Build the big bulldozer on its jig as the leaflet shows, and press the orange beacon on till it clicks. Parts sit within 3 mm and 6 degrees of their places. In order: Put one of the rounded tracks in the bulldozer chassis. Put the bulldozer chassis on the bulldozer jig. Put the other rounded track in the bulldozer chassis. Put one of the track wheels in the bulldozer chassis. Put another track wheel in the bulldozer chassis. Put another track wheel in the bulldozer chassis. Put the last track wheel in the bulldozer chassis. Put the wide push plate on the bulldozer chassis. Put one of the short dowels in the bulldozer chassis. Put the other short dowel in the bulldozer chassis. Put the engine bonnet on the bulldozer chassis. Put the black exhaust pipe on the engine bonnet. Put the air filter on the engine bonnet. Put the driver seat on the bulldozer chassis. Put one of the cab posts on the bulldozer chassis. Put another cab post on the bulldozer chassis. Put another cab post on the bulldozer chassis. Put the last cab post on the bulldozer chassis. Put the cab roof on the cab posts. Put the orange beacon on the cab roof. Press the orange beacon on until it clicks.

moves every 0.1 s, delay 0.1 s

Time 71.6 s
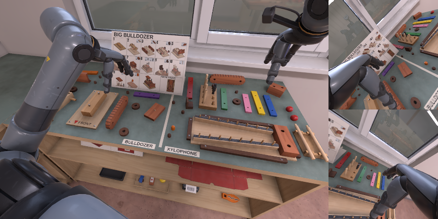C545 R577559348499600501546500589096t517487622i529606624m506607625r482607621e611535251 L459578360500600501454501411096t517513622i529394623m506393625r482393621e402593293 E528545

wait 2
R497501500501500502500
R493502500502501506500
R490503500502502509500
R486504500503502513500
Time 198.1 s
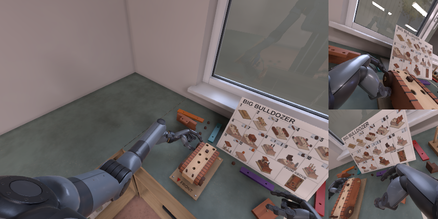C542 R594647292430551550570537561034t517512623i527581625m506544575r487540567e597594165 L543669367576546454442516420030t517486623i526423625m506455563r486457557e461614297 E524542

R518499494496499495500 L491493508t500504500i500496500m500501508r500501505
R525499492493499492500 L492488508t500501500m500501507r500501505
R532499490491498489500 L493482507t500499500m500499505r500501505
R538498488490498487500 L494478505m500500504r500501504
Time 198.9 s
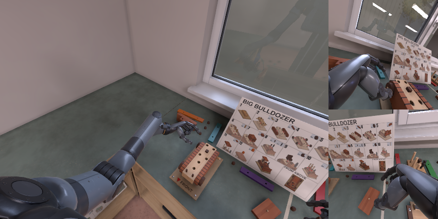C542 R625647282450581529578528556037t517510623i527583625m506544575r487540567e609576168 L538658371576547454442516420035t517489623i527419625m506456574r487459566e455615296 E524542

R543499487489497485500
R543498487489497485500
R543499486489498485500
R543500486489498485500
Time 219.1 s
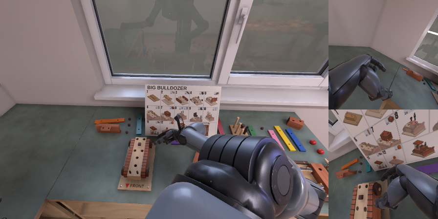C542 R492660366413545480512560579035t517511624i527581625m506543575r487540566e581603282 L361648285557546568570516431035t517489623i527419625m506456575r487459567e426617190 E442542

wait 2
Ri500502500
Rt500494501i501508501m500501511
Rt500486501i501515501m500511532
Rt500480499i502521499m500539546
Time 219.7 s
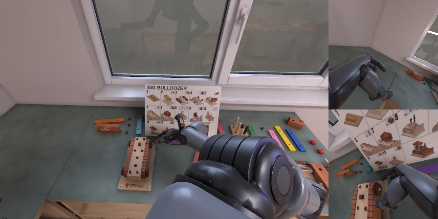C542 R492660366413544480512560579040t517508624i527586626m506543581r487541566e581603283 L361648285557546568570516431035t517489623i527419625m506456575r487459567e426617190 E442542

Rt500482497i501515498m500560537
Ri501510498m500546519
Rm500528502
Rm500512500
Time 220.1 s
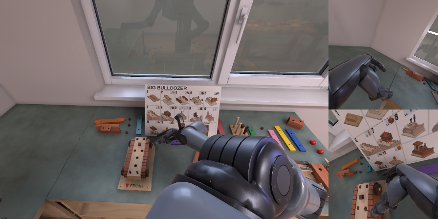C542 R492660366413544480512560579096t517489622i529604624m506598625r487541566e581603283 L361648285557546568570516431035t517489623i527419625m506456575r487459567e426617190 E442542

hold
Rm500504500
hold
hold
R497495501500499499500t500512502i499491501m500495500
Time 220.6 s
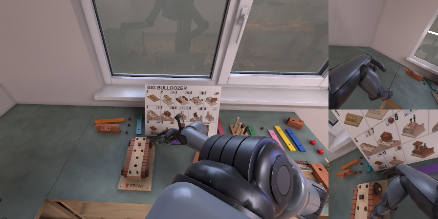C542 R492660366413544480512560579096t517488622i529606623m506607625r487541566e581603283 L361648285557546568570516431035t517489623i527419625m506456575r487459567e426617190 E442542

R493490503501499497500t500518502i499485501m500490500
R485486506502498494500t500518502i499485501m500488500
R477486508502496491500t500512500i499488500m500488500
R468488511503495488500t500506500i499494500m500488500
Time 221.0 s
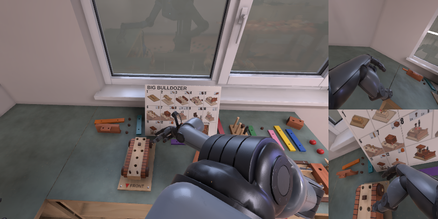C542 R487656368416551478514558581073t517505624i528591625m506596625r487541566e579604288 L361648285557546568570516431035t517489623i527419625m506456575r487459567e426617190 E442542

R463491514504494486500t500503500i500495500m500494500e479506540
R460494515505494485500m500495500e474504545
R458496516506494484500t500503500i500499500m500501500
R458497515506493484500t500507500i500498500m500498500r500500499
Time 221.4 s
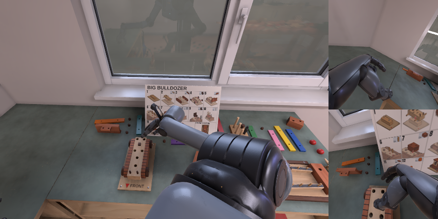C542 R471653374432569475518549585061t517509624i527585625m506587625r487541566e567607307 L361648285557546568570516431035t517489623i527419625m506456575r487459567e426617190 E442542

R458498515507493484500t500501500i500499500m500499500r500500501
R459498515507494485500t500498500m500497500
R459498515507494485500i500501500r500500501
R458498514508493485500
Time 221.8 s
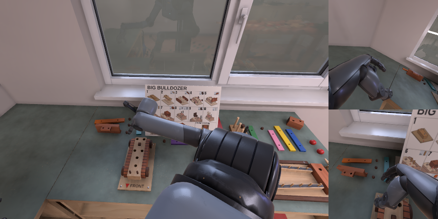C542 R453653381453585477519535592058t517511624i527584625m506586625r487540567e548606323 L361648285557546568570516431035t517489623i527419625m506456575r487459567e426617190 E442542

R458499514509493485500
R458500514509494485500
R458499514509494486500
R459499513509493487500
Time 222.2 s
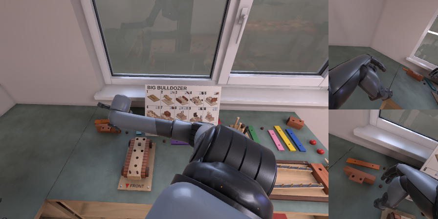C542 R436653387476596485516519597059t517509624i527585625m506585625r487541567e523603332 L361648285556546568570516431035t517489623i527419625m506456575r487459567e426617190 E442542

R461500512509494487500e448486507
R466500510508495489500
R472499508507496492500
R481501505505497495500
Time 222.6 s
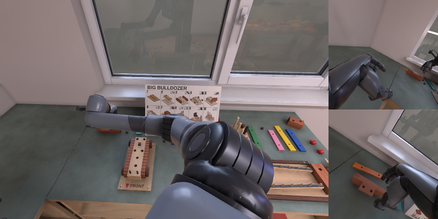C542 R421652393495600496510504599059t517509624i527585625m506585625r487541567e503598333 L361648285557546568570516431035t517489623i527419625m506456575r487459567e426617190 E442542

R489501503503498497500
R495500501
R499500500501499500500
hold
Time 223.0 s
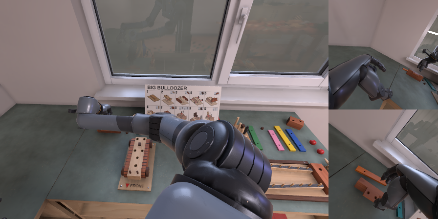C542 R416652395500600500507500600059t517509624i527585625m506585625r487541567e498597332 L361648285557546568570516431035t517489623i527419625m506456575r487459567e426617190 E442542

R500500500500500500500
hold
hold
hold
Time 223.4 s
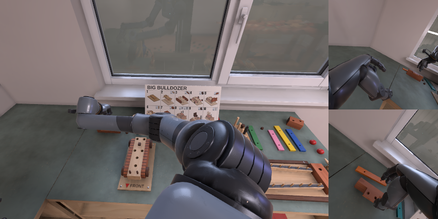C542 R416652395500600500507500600059t517509624i527585625m506585625r487541567e498597332 L361648285557546568570516431035t517489623i527419625m506456575r487459567e426617190 E442542

R499505500
R498511500
R498518500500499500500
R498522501
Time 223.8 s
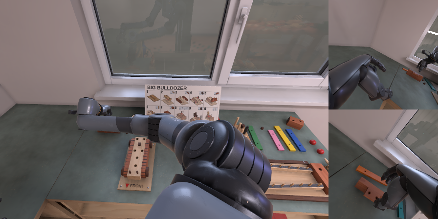C542 R415655395500600500507500600059t517509624i527585625m506585625r487541567e496597331 L361648285557546568570516431035t517489623i527419625m506456575r487459567e426617190 E442542

R499522501
R499519499t500502500i500497500m500497500
R500513500t500506500r500500499
R500508500t500502500i500498500m500498500
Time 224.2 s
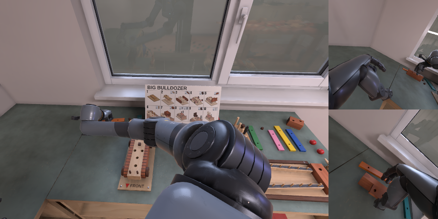C542 R415665395500600500506500600057t517510624i527583625m506584625r487541567e493598328 L361648285557546568570516431035t517489623i527419625m506456575r487459567e426617190 E442542

R500504500t500506500i500497500m500497500
Rt500499500i500499500m500499500
Rr500500501
Rt500501500i500497500m500497500
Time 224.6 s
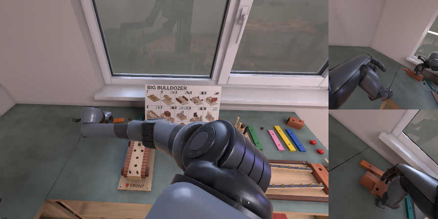C542 R415666395500600500506500600052t517513624i527581625m506581625r487540567e492599328 L361648285557546568570516431035t517489623i527419625m506456575r487459567e426617190 E442542

Rt500504500i500495500m500495500
Rm500495500
Rt500504500i500495500m500495500
Rt500504500i500495500m500495500
Rt500499500i500495500m500495500
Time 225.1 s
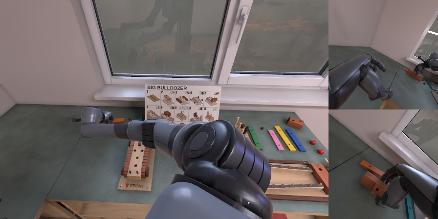C542 R415666395500600500506500600043t517516624i526576625m506576625r487541567e492599328 L361648285557546568570516431035t517489623i527419625m506456575r487459567e426617190 E442542

Rt500505499i500498499m500498499r500500499
Rt501516497i500495499m500495498r500500497
Rt502527494i499491498m500491497
Rt502527494i499489498m500489497r500500497
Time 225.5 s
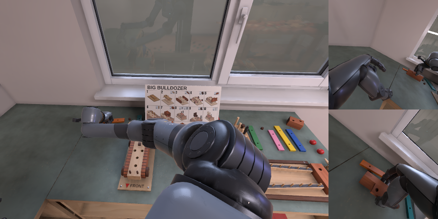C542 R415666395500600500506500600040t517518623i526574624m506574624r487541565e492599328 L361648285557546568570516431035t517489623i527419625m506456575r487459567e426617190 E442542

Rt502526493i499486497m500487496r500500497
Rt503526494m500486496r500500497
Rr500500497
Rr500500497
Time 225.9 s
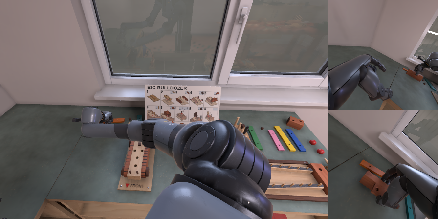C542 R415666395500600500506500600038t516519623i526574624m506574624r487541562e492599328 L361648285557546568570516431035t517489623i527419625m506456575r487459567e426617190 E442542

hold
R500498500m500487496r500501497
R500493500
R501485500
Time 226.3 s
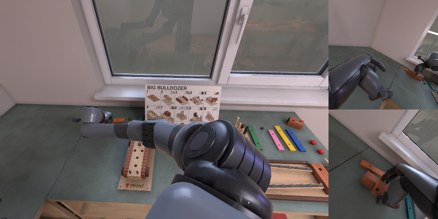C542 R415666395500600500506500600038t517519623i526573624m506573624r487541558e493598328 L361648285557546568570516431035t517489623i527419625m506456575r487459567e426617190 E442542

R502474499500499500500r500501499
R502464498500498500500
R503457496500495500500e519492515
R504453493500492500500e523490516
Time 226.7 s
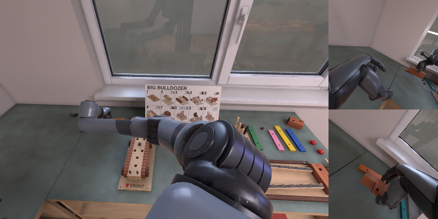C542 R416653394500600500504500600038t517519623i526573624m506573624r487542557e500597333 L361648285557546568570516431035t517489623i527419625m506456575r487459567e426617190 E442542

R506455491499490500500
R507462490499488499500
R509470488500485499500
R510478485499482500500
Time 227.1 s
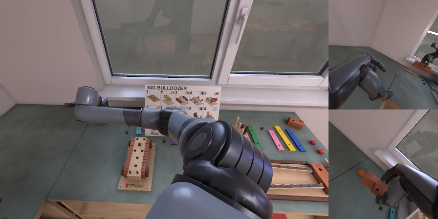C542 R418635390500600500487500599038t517519623i526573624m506573624r486542557e510594338 L361648285557546568570516431035t517489623i527419625m506456575r487459567e426617190 E442542

R511484484499481500500
R511488484500481500500
R511492484500481500500
R510495484499481500500
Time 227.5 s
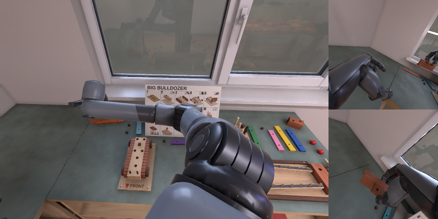C542 R423629383499600500459499591038t517519623i526573624m506573624r486542557e523593340 L361648285557546568570516431035t517489623i527419625m506456575r487459567e426617190 E442542

R510497484499481499500e525491504
R510498484499481499500
R511499484499481500500
R511499484500481500500
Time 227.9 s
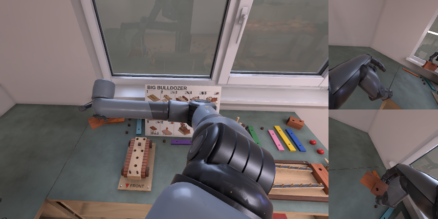C542 R427627376501600500434501575038t517519623i526573624m506573624r486542557e534589341 L361648285557546568570516431035t517489623i527419625m506456575r487459567e426617190 E442542

R511499484500481500500
R511499484499481500500
R511500484499481500500
R510500484499481500500
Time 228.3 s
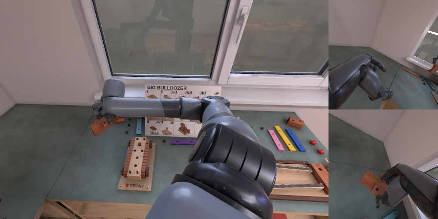C542 R432627369500600500415501553038t517519623i526573624m506573624r486542557e543584341 L361648285557546568570516431035t517489623i527419625m506456575r487459567e426617190 E442542

R510500484500482500500
R511500485500482500500
R511499485499481500500
R510499484499481499500
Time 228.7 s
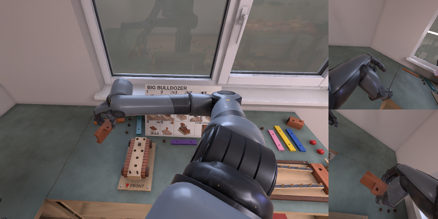C542 R437627362500600500404501527038t517519623i526573624m506573624r486542557e550579341 L361648285557546568570516431035t517489623i527419625m506456575r487459567e426617190 E442542

R510499484500481499500
R511500484500481500500
R511500484500482500500
R511500484500482499500
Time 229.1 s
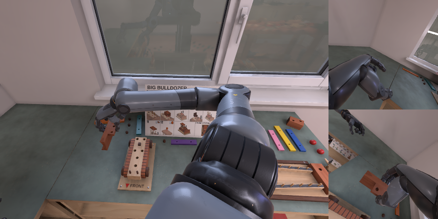C542 R442627355501600500400501498038t517519623i526573624m506573624r486542557e554574341 L361648285557546568570516431035t517489623i527419625m506456575r487459567e426617190 E442542

R510499485499481499500
R510500485499481500500
R511500485500481500500
R511500484500481499500
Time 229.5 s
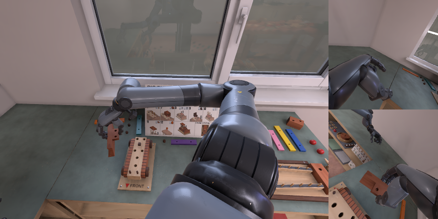C542 R446627348501600500405501469038t517519623i526573624m506573624r486542557e555571340 L361648285557546568570516431035t517489623i527419625m506456575r487459567e426617190 E442542

R510499484500481499500
R510499484500481499500
R511500484500482499500
R511500484500482500500
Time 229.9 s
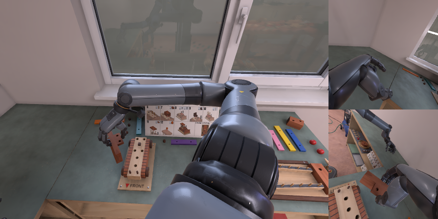C542 R451627341502600501418502443038t517519623i526573624m506573624r486542557e555571340 L361648285557546568570516431035t517489623i527419625m506456575r487459567e426617190 E442542

R511500485499481500500
R511500485499481499500
R510501484500481499500
R510502484500481499500
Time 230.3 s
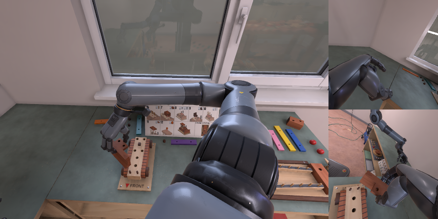C542 R456627334501600501438502422038t517519623i526573624m506573624r486542557e554572341 L361648285557546568570516431035t517489623i527419625m506456575r487459567e426617190 E442542

R510503484500481499500
R510504484500482500500
R511507484500482500500
R511509484500482499500
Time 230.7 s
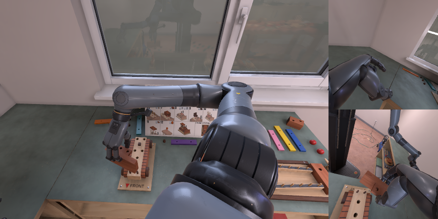C542 R460629327501600502463502407038t517519623i526573624m506573624r486542557e553574341 L361648285557546568570516431035t517489623i527419625m506456575r487459567e426617190 E442542

R509514485500483499500
R508518487500485500500
R507524490500488500500
R506529493500490500500
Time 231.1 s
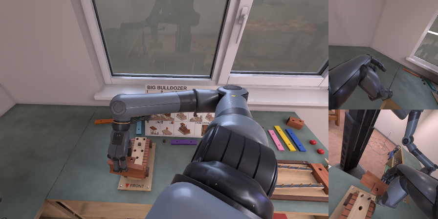C542 R464636321501600502487503401038t517519623i526573624m506573624r486542557e551578340 L361648285557546568570516431035t517489623i527419625m506456575r487459567e426617190 E442542

R504530497500494500500
R502528501500497500500
R501522503500498500500
R500515503
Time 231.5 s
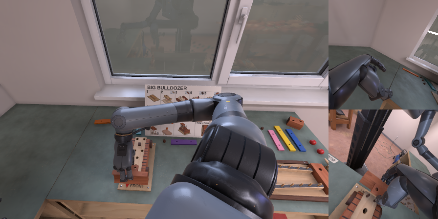C542 R466649321501600502496502400038t517519623i526573624m506573624r486542557e549584339 L361648285557546568570516431035t517489623i527419625m506456575r487459567e426617190 E442542

R500508502
hold
hold
hold
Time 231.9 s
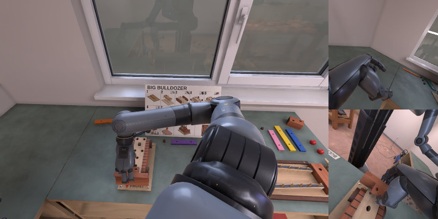C542 R466652321501600502496502400038t517519623i526573624m506573624r486542557e548585339 L361648285557546568570516431035t517489623i527419625m506456575r487459567e426617190 E442542

hold
R501502501502500500500
R502505502503500500500
R502505501
R501504500
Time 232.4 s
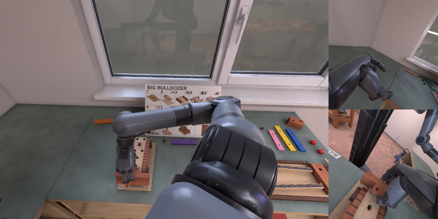C542 R466654322501600505496505400038t517519623i526573624m506573624r486542557e549585338 L361648285557546568570516431035t517489623i527419625m506456575r487459567e426617190 E442542

R500505500
R500505500
R500506500
R500508500
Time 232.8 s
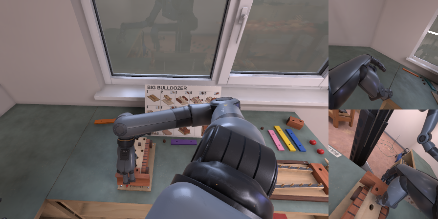C542 R466656322501600505496505400038t517519623i526573624m506573624r486542557e548586338 L361648285557546568570516431035t517489623i527419625m506456575r487459567e426617190 E442542

R500508499
R500506499
R500504500
hold
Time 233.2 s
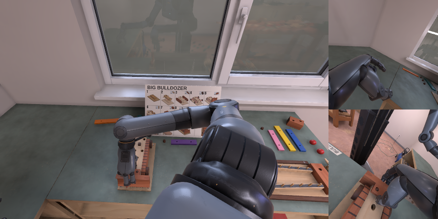C542 R466659322501600505496505400038t517519623i526573624m506573624r486542557e548588337 L361648285557546568570516431035t517489623i527419625m506456575r487459567e426617190 E442542

hold
hold
hold
Rt502515497i500493499m500493498
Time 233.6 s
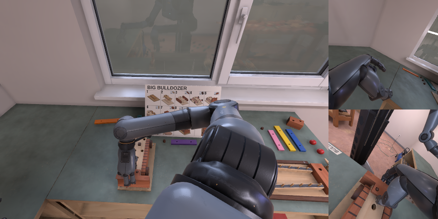C542 R466660322501600505496505400038t517519623i526573624m506573624r486542557e548588338 L361648285557546568570516431035t517489623i527419625m506456575r487459567e426617190 E442542

Rt500501500i500499500m500499500
Rt500499500i500501500m500501500
Rt500499500i500502500m500502500
Rt500499500i500502500m500502500
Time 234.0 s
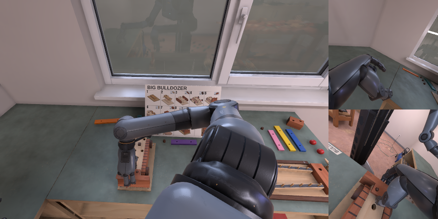C542 R466660322501600505496505400042t517516624i526575624m506575625r486542557e548588338 L361648285557546568570516431035t517489623i527419625m506456575r487459567e426617190 E442542

Rt500498500i500503500m500502500
Rt500496500i500505500m500504500r500499503
Rt500497500r500498506
Rt500499500i500502500r500498507
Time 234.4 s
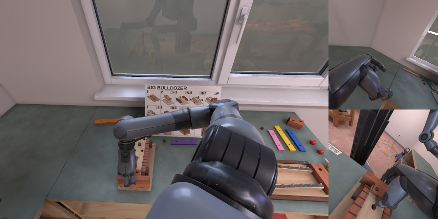C542 R466660322501600505496505400049t517513624i527579624m506579625r487541560e548588338 L361648285557546568570516431035t517489623i527419625m506456575r487459567e426617190 E442542

Rr500499506
Rr500500504
hold
hold
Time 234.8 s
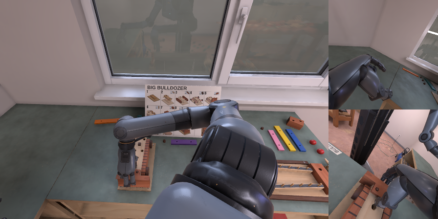C542 R466660322501600505496505400050t517514624i527580624m506580625r487540566e548588338 L361648285557546568570516431035t517489623i527419625m506456575r487459567e426617190 E442542

R500495500t500496500i500504500m500504500r500500501
R500488500
R501482500t500497500
R500479499i500501500
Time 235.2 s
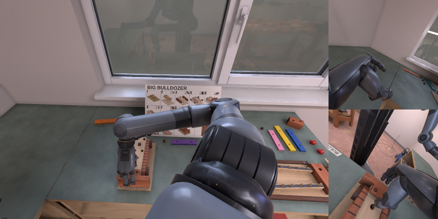C542 R466655322501600505496505400056t516510624i527583625m506583625r487540567e549585338 L361648285557546568570516431035t517489623i527419625m506456575r487459567e426617190 E442542

R500482500
R500486500
R500493500
hold
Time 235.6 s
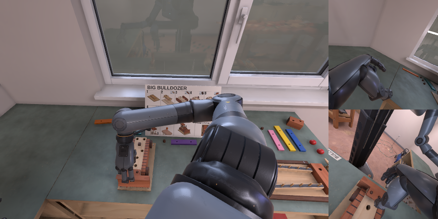C542 R466649322501600505496505400057t516510624i527583625m506583625r487540567e549583339 L361648285557546568570516431035t517489623i527419625m506456575r487459567e426617190 E442542

hold
hold
B500500504
B500500514
B500500529
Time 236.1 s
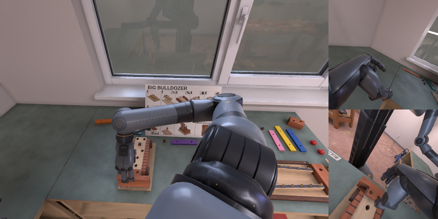C542 R466649322501600505496505400057t516510624i527583625m506583625r487540567e549583339 L361648285557546568570516431035t517489623i527419625m506456575r487459567e426617189 E442542

R499500499 L499500498 B500500544
B500500555
B500500564
R499499499 B500500569
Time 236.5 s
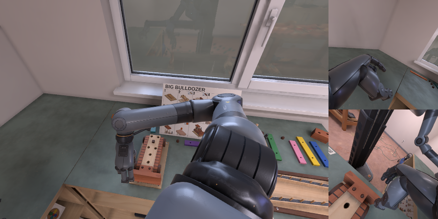C542 R466649322501600505496505400057t516510624i527583625m506583625r487540567e549583339 L361648284557546568570516431035t517489623i527419625m506456575r487459567e426617189 E442542

L500500499 B500500572
B500500571
B500500568
B500500561
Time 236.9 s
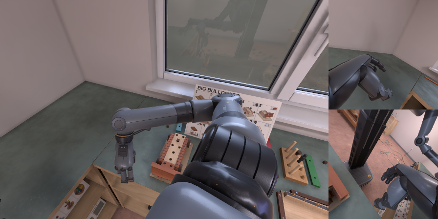C542 R466649322501600505496505400057t516510624i527583625m506583625r487540567e549583339 L361648284557546568570516431035t517489623i527419625m506456575r487459567e426617189 E442542

B500500552
L501499501 B500500539
B500500525
R502500501 L502500502 B500500510
